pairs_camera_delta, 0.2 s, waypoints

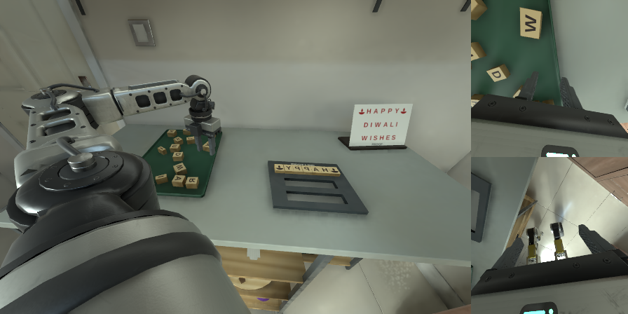R 344 142 153, 0 80 61, 61 48 -63, 110. L -106 -28 568, 0 79 61, 89 28 -37, 44. Base. Head 52 37. Camera 390, 0 -80 -61

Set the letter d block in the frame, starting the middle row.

R: position x=+0 y=+0 z=+0 rotation rx=+0.0 ry=+0.0 rz=-0.1 | L: position x=-60 y=-7 z=+11 rotation rx=+0.0 ry=-12.2 rz=-9.1 | base forward=+0 left=+0 turn_left=+0.0
